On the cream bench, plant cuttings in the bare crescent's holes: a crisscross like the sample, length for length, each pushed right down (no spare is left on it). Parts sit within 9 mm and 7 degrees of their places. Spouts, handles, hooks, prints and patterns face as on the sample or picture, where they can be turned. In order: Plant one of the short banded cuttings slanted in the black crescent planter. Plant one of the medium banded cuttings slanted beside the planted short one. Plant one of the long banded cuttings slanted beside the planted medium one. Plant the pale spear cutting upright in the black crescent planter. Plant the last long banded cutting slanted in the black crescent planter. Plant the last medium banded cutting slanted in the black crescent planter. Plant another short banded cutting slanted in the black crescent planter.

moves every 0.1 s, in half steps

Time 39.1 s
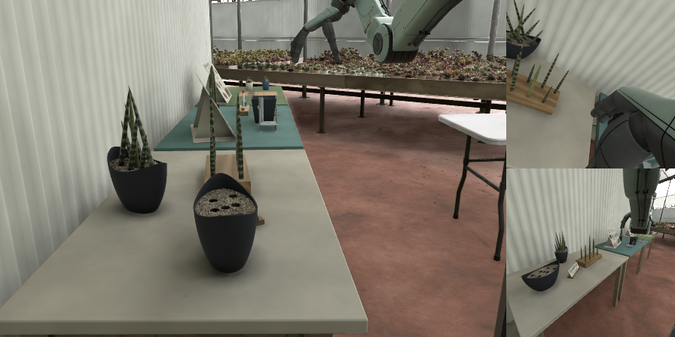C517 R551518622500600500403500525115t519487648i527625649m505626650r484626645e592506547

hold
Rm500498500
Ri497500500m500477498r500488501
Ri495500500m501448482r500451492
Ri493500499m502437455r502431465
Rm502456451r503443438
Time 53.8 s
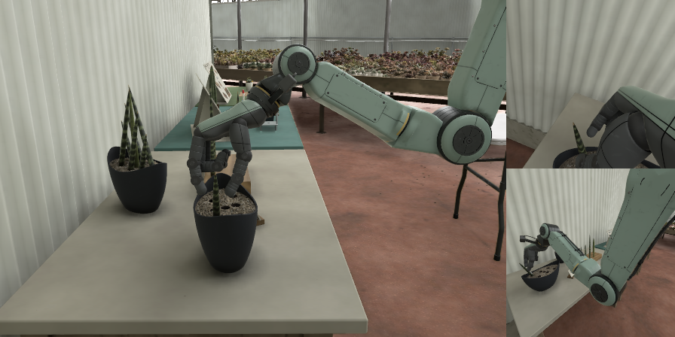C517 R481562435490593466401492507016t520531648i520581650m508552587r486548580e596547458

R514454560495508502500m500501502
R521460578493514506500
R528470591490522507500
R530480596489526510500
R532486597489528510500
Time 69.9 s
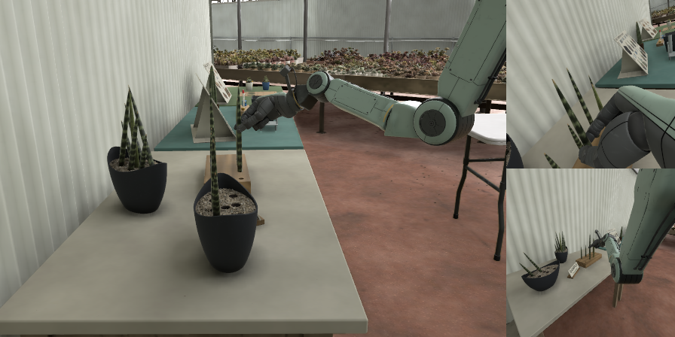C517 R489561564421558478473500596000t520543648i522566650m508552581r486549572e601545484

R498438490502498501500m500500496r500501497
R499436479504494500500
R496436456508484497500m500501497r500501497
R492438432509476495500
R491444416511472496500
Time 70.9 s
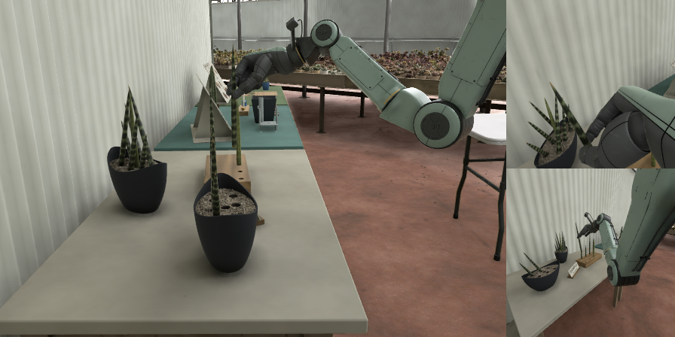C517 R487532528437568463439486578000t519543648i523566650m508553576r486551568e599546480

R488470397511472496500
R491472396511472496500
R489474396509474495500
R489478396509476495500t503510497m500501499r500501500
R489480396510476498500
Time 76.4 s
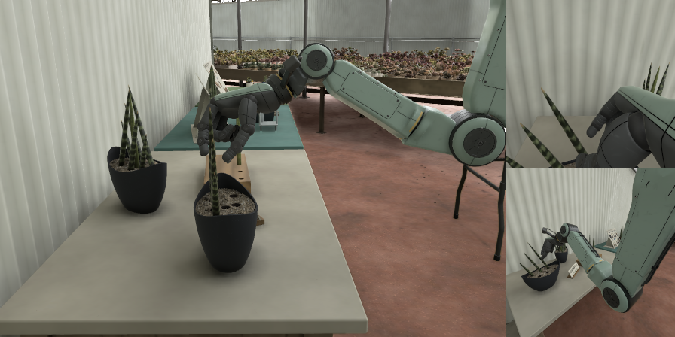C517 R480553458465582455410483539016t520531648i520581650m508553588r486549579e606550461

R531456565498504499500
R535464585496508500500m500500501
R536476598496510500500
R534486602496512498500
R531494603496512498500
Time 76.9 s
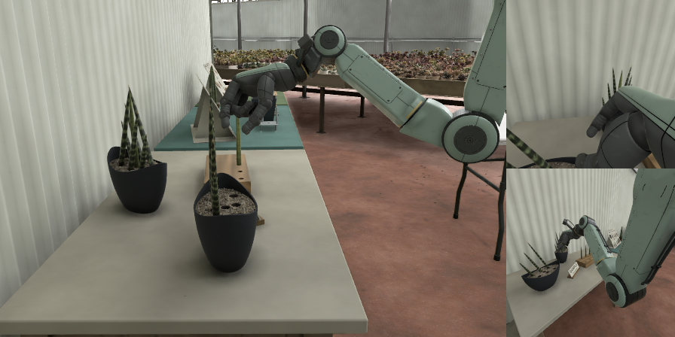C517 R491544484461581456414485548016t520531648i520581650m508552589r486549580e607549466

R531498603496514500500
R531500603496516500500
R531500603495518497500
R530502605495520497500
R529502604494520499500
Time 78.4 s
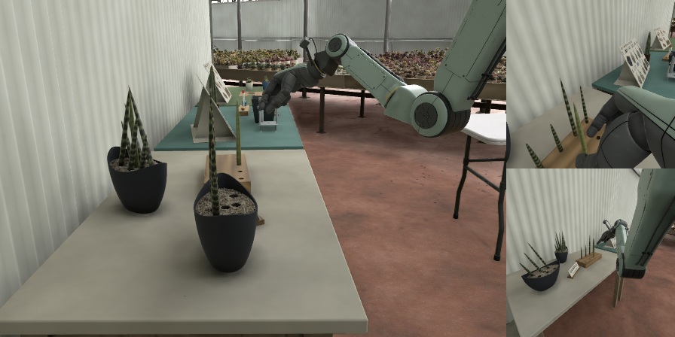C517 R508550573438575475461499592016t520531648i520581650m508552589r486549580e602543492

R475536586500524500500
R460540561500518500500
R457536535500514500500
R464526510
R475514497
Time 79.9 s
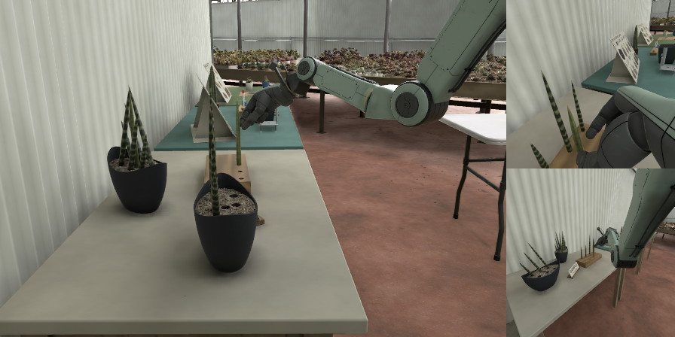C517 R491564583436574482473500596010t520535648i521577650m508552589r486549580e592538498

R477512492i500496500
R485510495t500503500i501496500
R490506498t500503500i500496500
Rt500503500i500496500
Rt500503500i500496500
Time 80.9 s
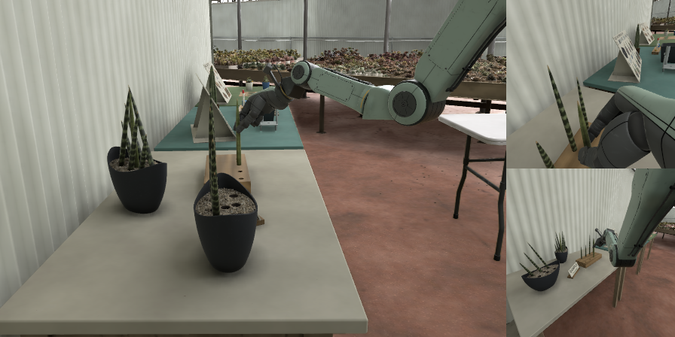C517 R488566582436574482473500596000t519541649i522568650m508553588r486549579e591537498

R500496500t501510496i502490496
R500484500t501511497i502490497m500500496r500500496
R500468500m500500496r500500497
R500452500i501490497m500500496r500500497
R501442498i501489496m500500496r500501497
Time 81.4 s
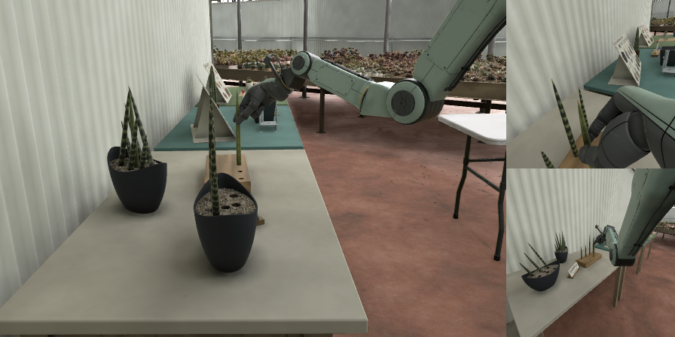C517 R488558582435574482473500596000t520543648i522567650m508553582r486549573e590537499

R502434486t501511497m500500496r500501497
R502430468r500501497
R502432444m500500497r500501497
R506436421
R507442406m500501498r500501498
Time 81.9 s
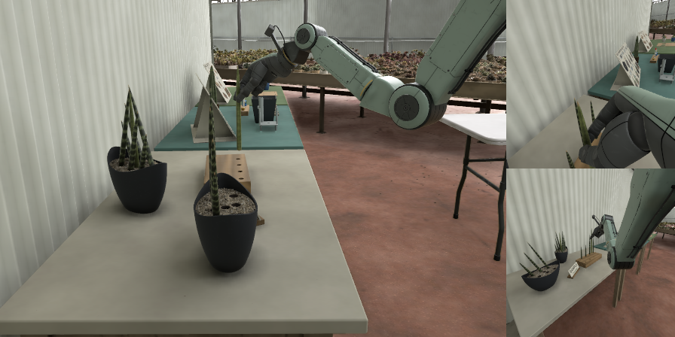C517 R489541570435574483474499596000t519543648i522566650m508553577r486550569e590539494

R506450401
R504460398498496499500
R503468395498494499500
R503474393
R503476393498494499500
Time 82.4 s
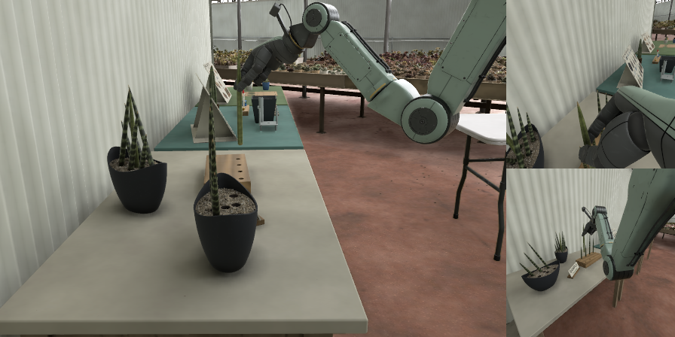C517 R491530539436575481472500596000t519543648i522566650m508554576r486551567e593543482

R503480391
R501484390500494500500
R501484390500492500500
R501486390498492499500
R501490390498494499500
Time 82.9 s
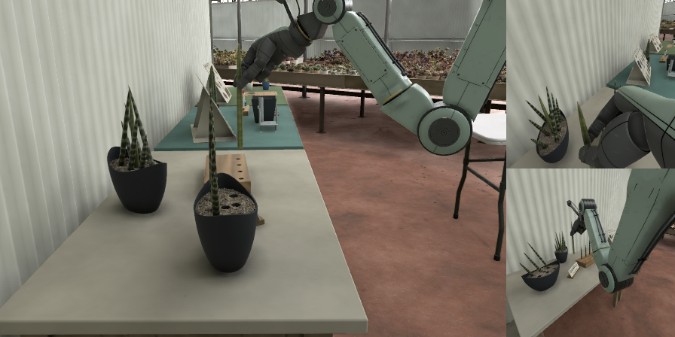C517 R492525509437575479467499594000t519543648i522566650m508554576r486551567e596547471

R501492390498494499500
R499492389498492499500
R497494388498492499500
R494498389500492500500
R492502390500492500500
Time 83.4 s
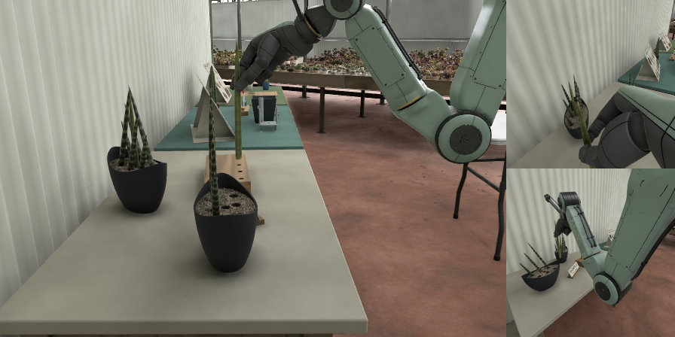C517 R491523478438575475462499593000t519543648i522566650m508554576r486551567e598548461

R486512394498492499500
R479522399
R473536417500494500500t503511496r500501500
R472548436499494502500
R481544465497496501500
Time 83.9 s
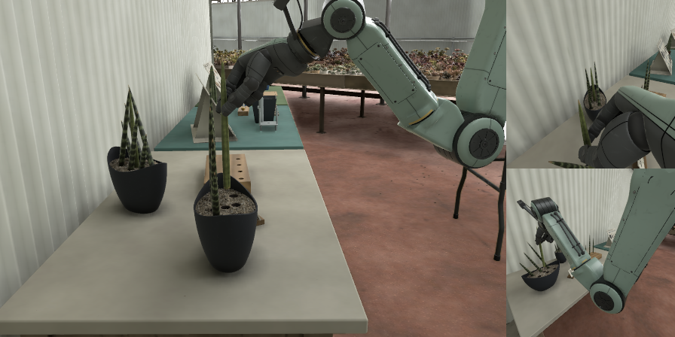C517 R485532455439575472458500591000t520543648i522566650m508554576r486552567e600548455

R493532488
R499518497
R500506500
hold
hold
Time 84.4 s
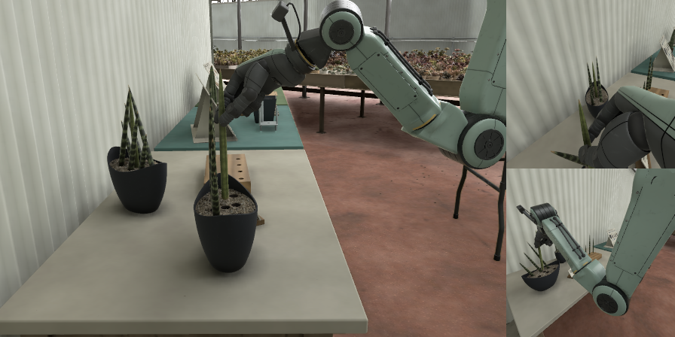C517 R485536454439574471457500590000t520543648i522566650m508554576r486552567e602549455

R499510502502500501500
R499518502504500502500
R500522500504500502500
R500522500
R500522500
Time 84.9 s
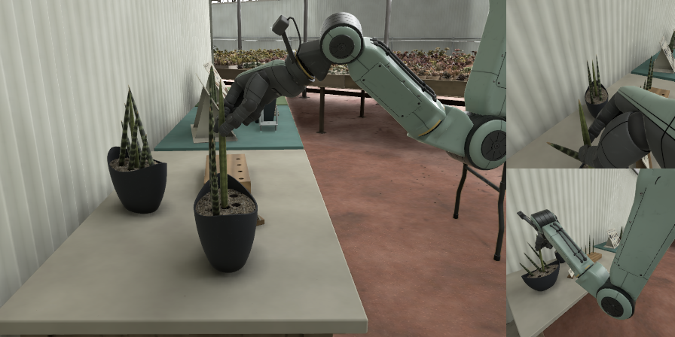C517 R484540454439574473457498590000t520543648i522566650m508554576r486552567e606550455

R500522500
R500526500
R500534500
R500538500t501511497
R500538500
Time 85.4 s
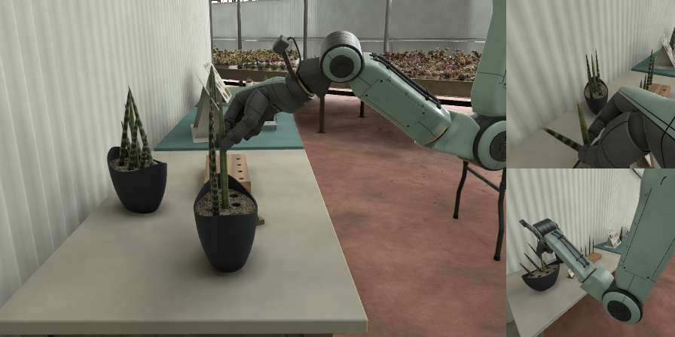C517 R484549454439574473457498590000t521543648i522566649m508554576r486552567e610550456

R500536500
R500532500
R500526500
R499520502
R500514500
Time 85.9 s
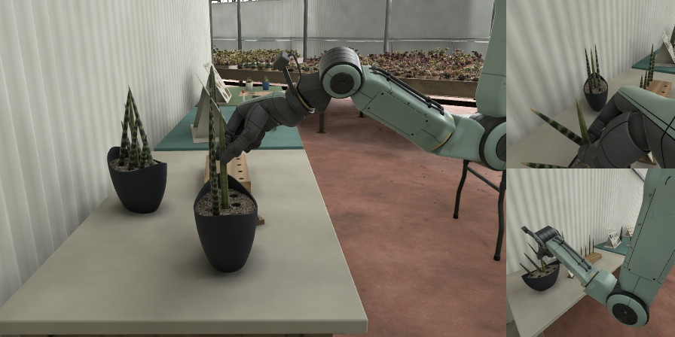C517 R484554454438574473457497590000t521543648i522566649m508554576r486552567e613551457

R500514500501500498500
Rt499512496
hold
Rt499508498i501493498
R500510500t500503499i501497499
R500508500t500499500i500500499
R498504499i500501500
R498502499t500499500
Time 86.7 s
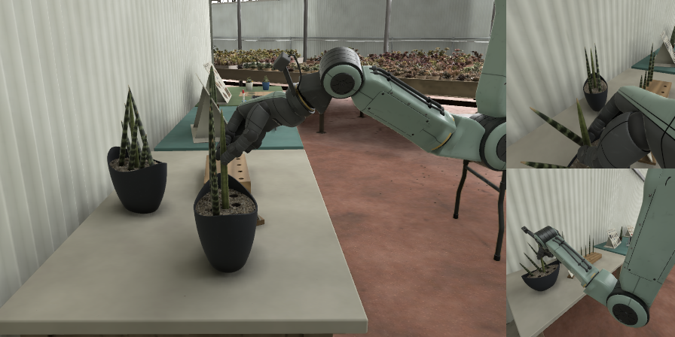C517 R485554454438574473457497590000t522542648i522567649m508554576r486552567e613551457

Rt500499500i500501500
Rt500497500i499502500
Rt499493500i498509500m500499503r500498503
Rt499490500i498514500m500498505r500497507
Rt499494500i499510500m500497506r500497508
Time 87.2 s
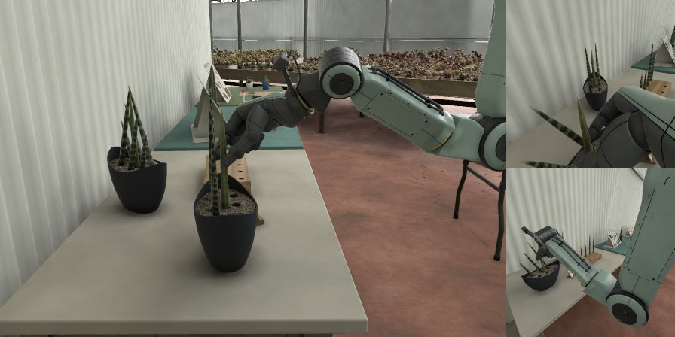C517 R484554454439574473457497590014t521533648i520579649m508552580r486549572e613551457

R500498500t499497500m500500507r500499507
Rm500501506r500500505
Rm500501505
R505496503r500500502
R516488508m500500503
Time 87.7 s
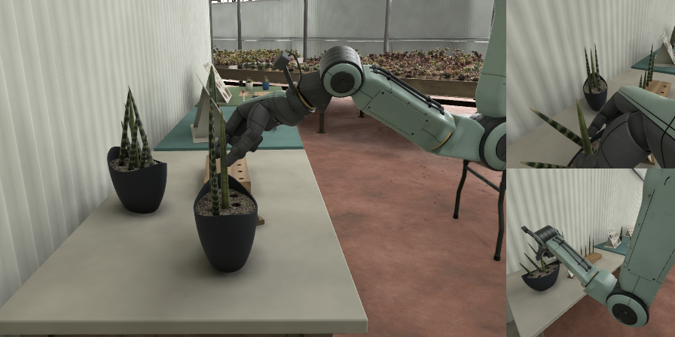C517 R485554454439574473457497590016t520531648i520581650m508552588r486549579e613551457

R531480519
R544472534500502500500
R545470554500504500500
R539476578500506500500
R527482594500508500500
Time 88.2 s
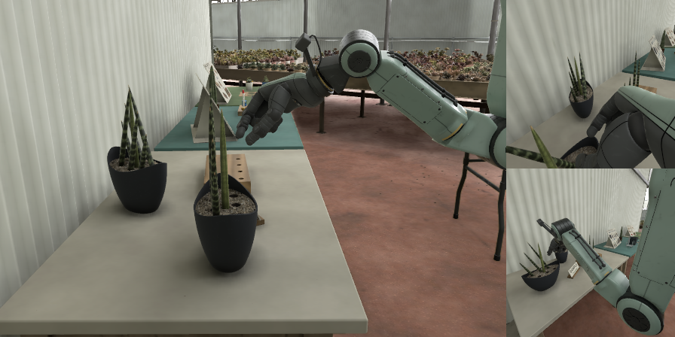C517 R495547467438574475460497591016t520531648i520581650m508552590r486549579e620551458

R515488600500510500500
R509494599500512500500
R508496601500514500500
R507496603500514500500
R504496601500512500500
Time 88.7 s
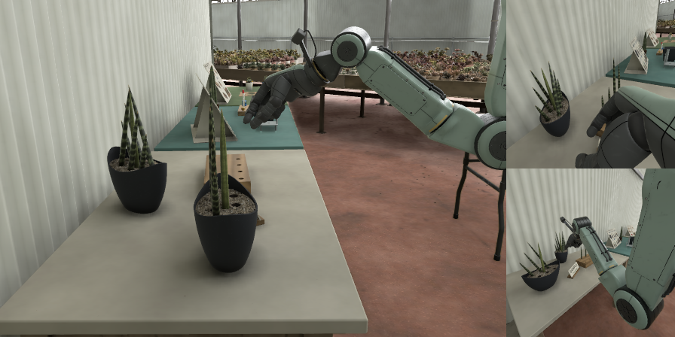C517 R498545498435574481470499596016t520531648i520581650m508552590r486549579e618551460

R501498602501514498500
R498500603501514498500
R495502601500514500500
R495502601500512500500
R495502601500510500500
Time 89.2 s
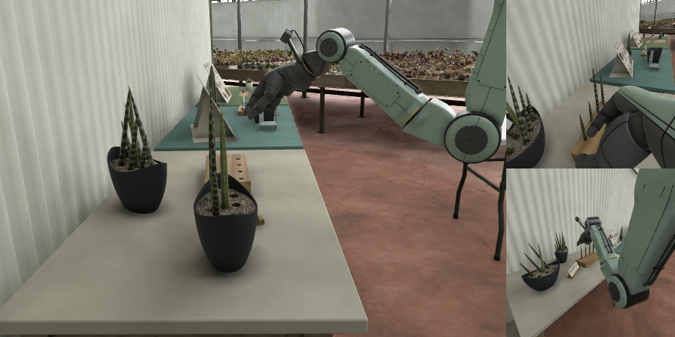C517 R497545524434574487480500598016t520531648i520581650m508552590r486549579e609550467

R492502602501508498500
R490504601501508498500
R490504601
R490502601502506501500
R488502601
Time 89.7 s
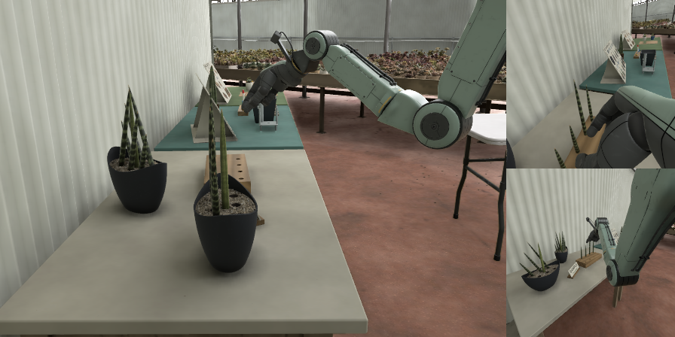C517 R495546556434574491486500599016t520531648i520581650m508552590r486549579e598546480

R486504600500504500500
R484508601500504500500
R476510599503504499500
R468516596503504499500
R460522581500504500500
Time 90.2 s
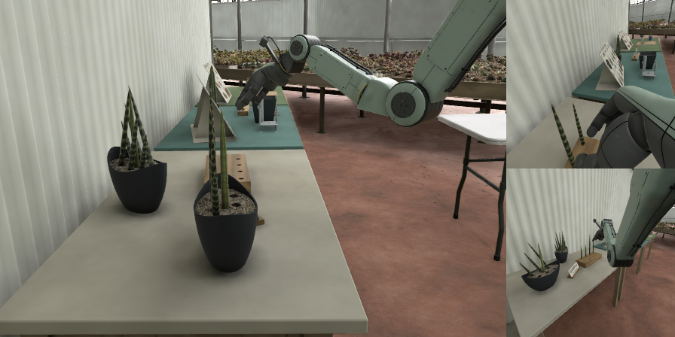C517 R488549584434575492488500599016t520531648i520581650m508552590r486549579e589537496

R449528558500504500500
R451526534
R462520511
R475512497
R487506494
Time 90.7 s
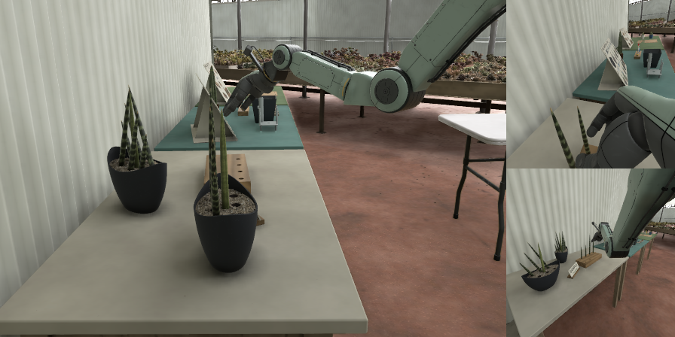C517 R479555590434575493490500599016t520531648i520581650m508552590r486549579e581531503

hold
hold
R490506498
R479512497
R473516496t500504500i500497500
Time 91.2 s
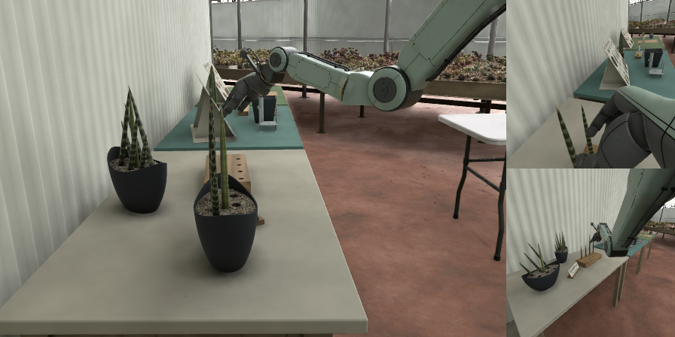C517 R475556590434575493490500599016t520531648i520581650m508552590r486549579e580530503

R470518497502502501500
R470518497
R470516497t499503500i500497500
R477514498
R484512497t499503500i500497500
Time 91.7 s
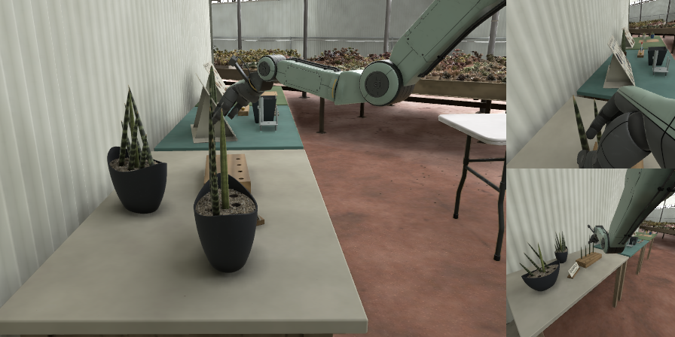C517 R468561589434575494491500600008t519537648i521577650m508552590r486549579e575527504

R490504498t500503500i500497500
Rt500503500i500497500
Rt500503500i500497500
Rt500503500i500496500
Rt500503500
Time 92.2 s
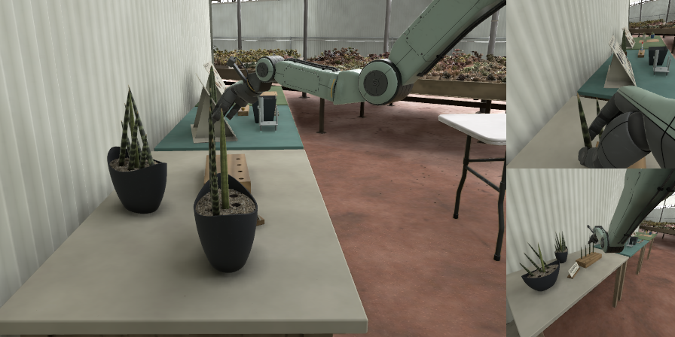C517 R467561589434574494491499600001t519541648i521572650m508552590r486549579e574526504

Rt500503500i500496500
Rt500503500i500496500
Rt500501500i500498500
R500498500t500503499i500497499m500500499
R500486500t501508497i501492497m500500496r500500497
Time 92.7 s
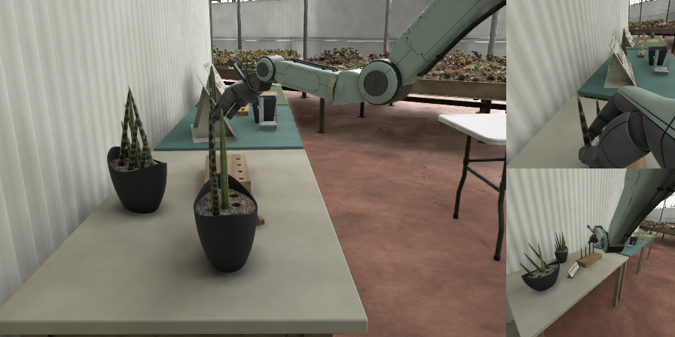C517 R467561589434574494491499600000t519543649i521570650m508552590r486549579e574526504

R500470500t501512496i502489496
R500454500m500500496r500500496
R503444499m500500496r500500497
R507438494498498499500i502490497m500500496r500500497
R518436486496494500500t501509498i501491497m500500496r500500497
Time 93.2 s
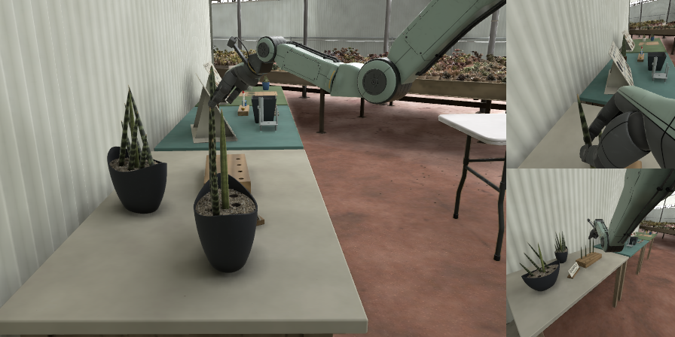C517 R468546588434574493490500599000t519545648i522568650m508552582r486549574e574525505

R536436470493490501500t502507498i501492497m500500496r500501497
R555442453488488501500t502509498i501491497m500500496r500501497
R566450440488484501500t503510497i502490497m500500497r500501497
R565460431488484501500m500501497r500501497
R553470419487486500500t503511496i502489496
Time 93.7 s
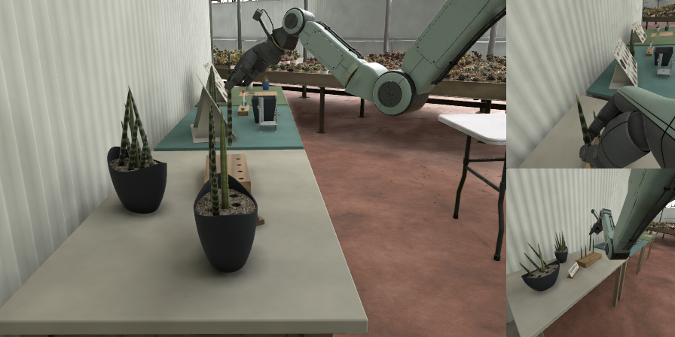C517 R484532572434572479479509597000t519545648i522568650m508553577r486550569e582532501

R542476411489488499500t502511497r500501498
R532480404491490500500
R525484399491490500500
R521486397492492498500
R518486396492494498500
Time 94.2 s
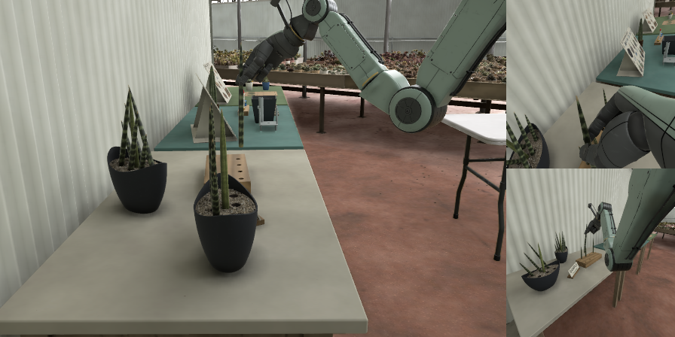C517 R492527548436571470472515595000t519545648i522568650m508554576r486551567e589539491

R514488394493494501500
R512492395494494499500
R510492394494496499500
R507492395494496499500
R507494395494496499500
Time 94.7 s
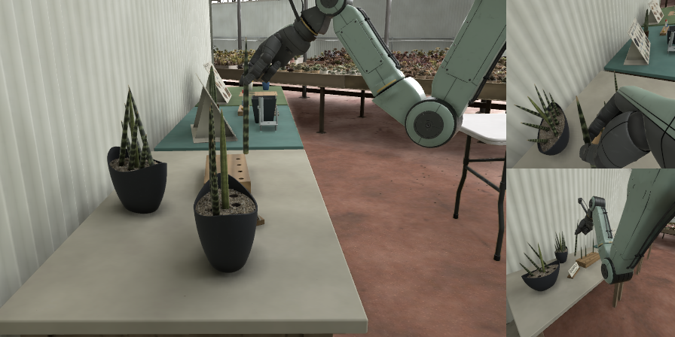C517 R496524516437569464469520593000t519545648i522568650m508554576r486551567e593544478

R505494394494496499500t503511496r500501500
R503496393493494501500
R499498394491494500500
R496504395489494499500
R491508396489492499500
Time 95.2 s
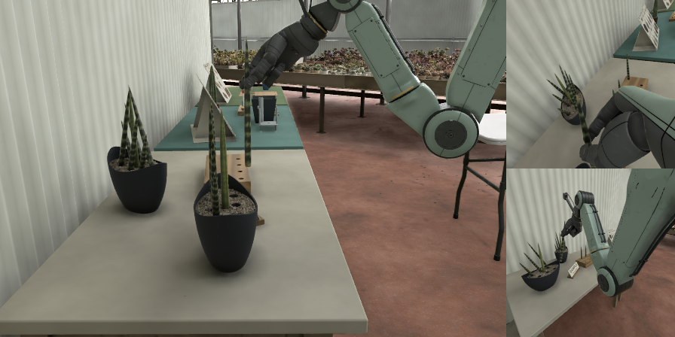C517 R496523489438566458466526590000t519546648i522568650m508554576r486552567e597547468

R480518402487490499500
R469526410487490500500t503506498i500493498m500501499
R467536425487490500500t504508498i501492498
R473538441487492500500t504510497i501491497
R482534463491494500500t503511497i502489496
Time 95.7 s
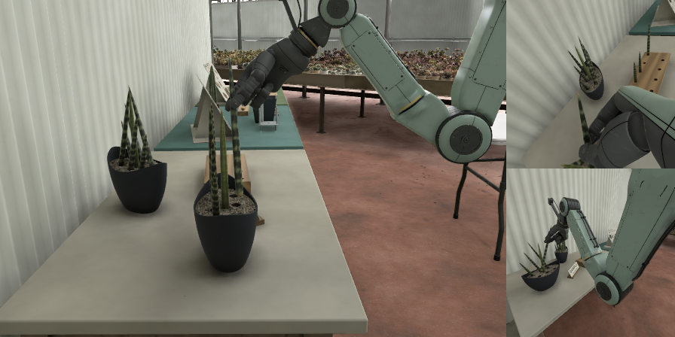C517 R490531466442561446459536584000t521545648i522568650m508555575r486552567e599548462

R492526479
R499514493
Rt502507498i500493498
Rt502504499i500496499m500499501
Rm500499502r500499501
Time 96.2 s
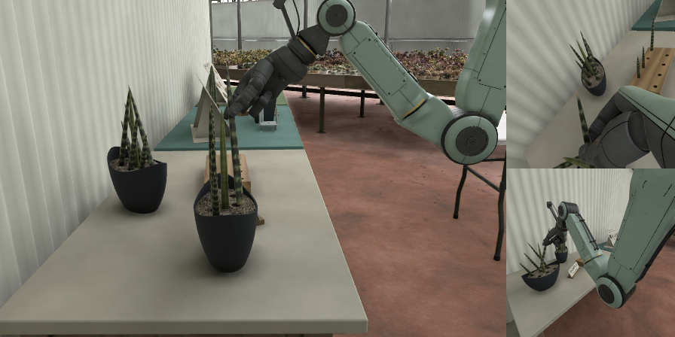C517 R489534463443560444458537583000t521545648i522569650m508554576r486552567e601549461

R500502500t502505498i501494498r500499502
R501510498t502509497i502490497
R503518495t502510497r500501500
R503520493m500500499
R503520493t502510497r500500499
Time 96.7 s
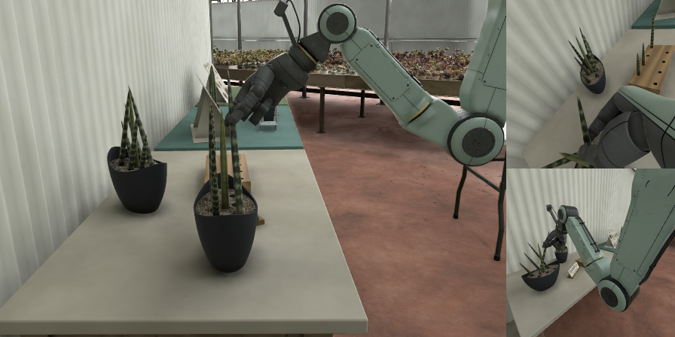C517 R489538462443560444458537583000t521545648i522568650m508554577r486552568e604549461

R501518494i501490496
R502520492
R501524489
R501530487t501512496i501489496
R502534486t501514495i502487495
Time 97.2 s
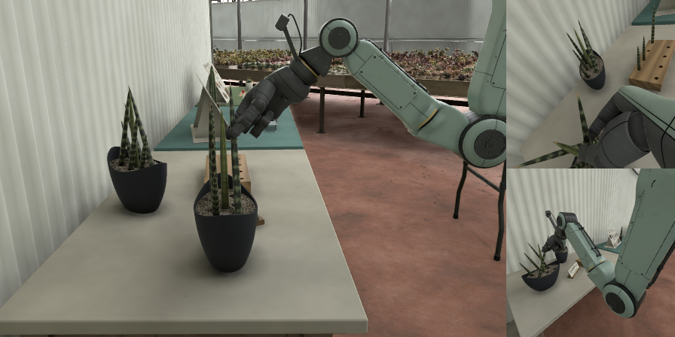C517 R490545459443560444458537583000t521545648i522568649m508554576r486551568e609550460

R503534484t502517494i503485494
R500530485t502519493i503482493
R501528487t502521492i503480492
R501524489t503523491i504478491
R500518491
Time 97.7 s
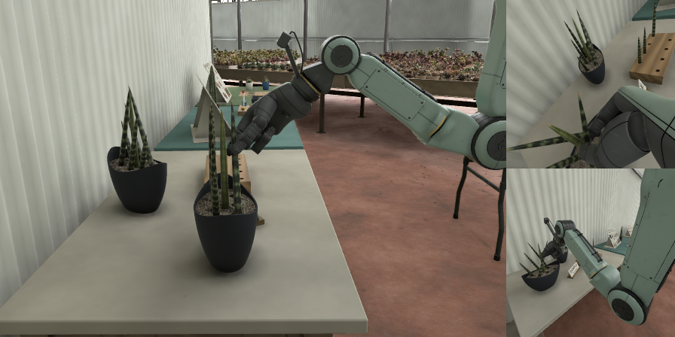C517 R490551456443560444458537583000t520546648i523567650m508553576r486551568e614551459

R500512496i503477490
R501508498500500500500t501521492i499476489
hold
Ri494475488
Rt500515494i494477489
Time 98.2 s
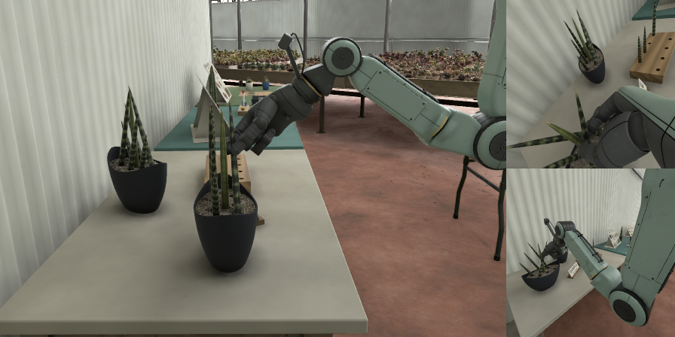C517 R490552456442560444457537583000t522548647i529568650m508553576r486551568e615551459

R498506499t501505499i500493498
R498506499t503500500i505500500
R498502499t501500500
R498500499t500499500i501500500
Rt500499500i501499500
Rt499495500i498503499m500499504r500499503
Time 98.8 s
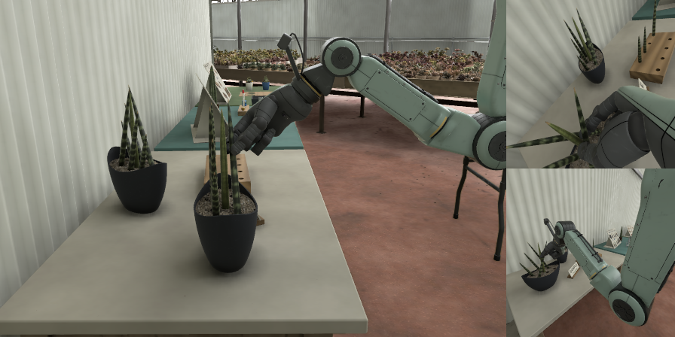C517 R490552456443560444458537583000t524546648i532570651m508553576r486551568e614551459

Rt497489501i493508499m500500507r500499506
Rt496485501i491512499m500498509r500499506
Rt497490501i493508500m500500507r500499506
Ri496503500m500500506r500499505
R501498503i497500500r500499504
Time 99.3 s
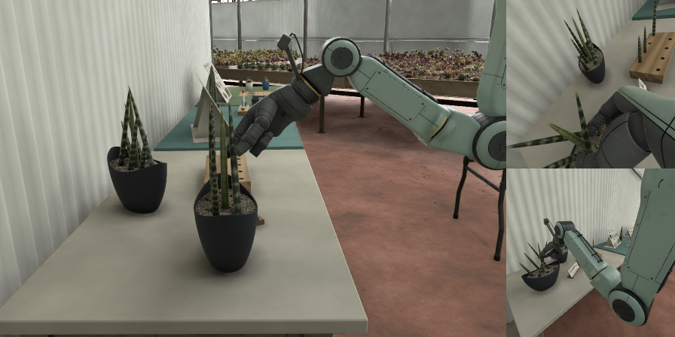C517 R490552456443560444458537583016t520531649i522581650m508552587r487549577e614551459

R511494510r500499503
R523490517
R535484534
R542478553502502501500
R536482574503502499500
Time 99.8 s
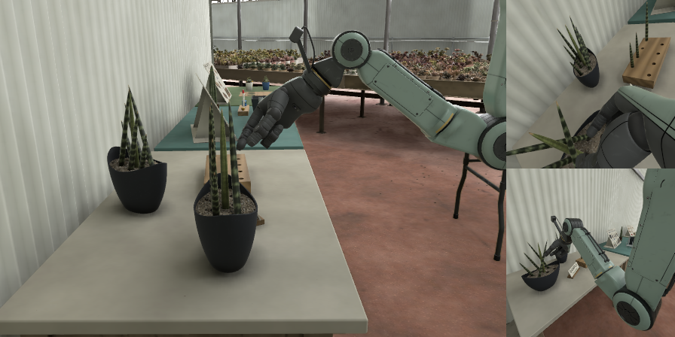C517 R497549464442560445458536583016t520531649i520581650m508552589r487548580e619551459

R524488591504504497500
R513494599
R505498602504504500500
R501500602505506498500
R499502601505508498500
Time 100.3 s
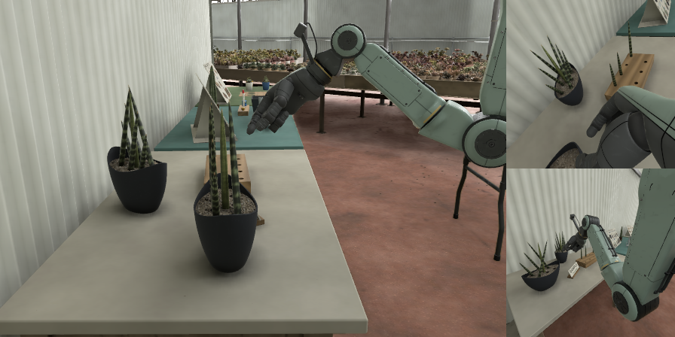C517 R501547491441562449461534586016t520531649i520581650m508552589r487548580e614551463

R497504600507510499500
R495504599510510498500
R495504599510512498500
R495504599512514499500
R494504599512514497500
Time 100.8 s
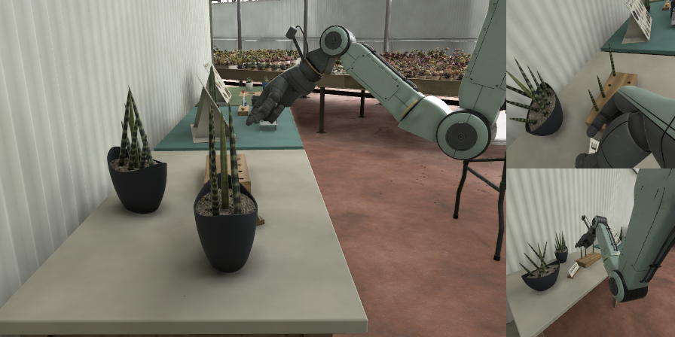C517 R499548520437567459470528591016t520531649i520581650m508552589r487548580e606549471

R494506599512516497500
R492508598514518498500
R492508598514518498500
R490506597514518498500
R490508597514518498500
